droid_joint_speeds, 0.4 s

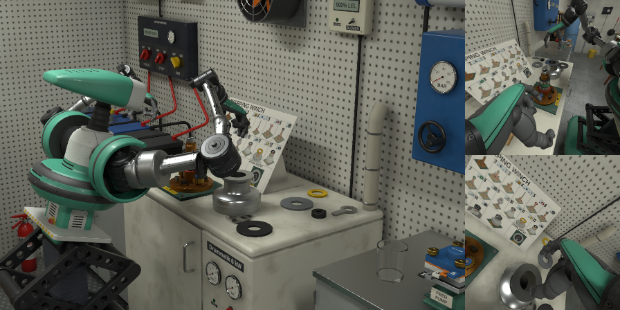R joints 126 55 -69 116 83 -100 58, 502 -166 1053, 0 -1 -100, 100 0 0, 67, tips 15 6 125, 24 88 126, 6 88 125, -10 41 66, -22 39 59. L joints 74 81 -25 106 139 -92 -1, 397 260 1036, -44 -40 -80, -64 77 -3, 44, tips 15 -7 120, 15 -87 121, 7 -43 74, -10 -40 66, -21 -39 60. Torso joints 119. Base. Camera -664 -1824 1595, 55 78 -29, 82 -58 0

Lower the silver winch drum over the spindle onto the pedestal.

[0.01, -0.05, -0.01, -0.02, -0.01, -0.02, 0.02, 0.30, 0.000, 0.000, 0.000, 0.000, 0.000, 0.000, 0.000, 0.000, 0.000, 0.000, 0.000, 0.000, 0.000, 0.000, 0.000, -0.04, 0.04, 0.00, -0.03, 0.03, 0.00, -0.06, 0.55, 0.000, 0.000, 0.000, 0.000, 0.000, 0.000, 0.000, 0.000, 0.000, 0.000, 0.000, 0.000, 0.000, 0.000, 0.000, 0.000, -0.006, -0.151, -0.001]
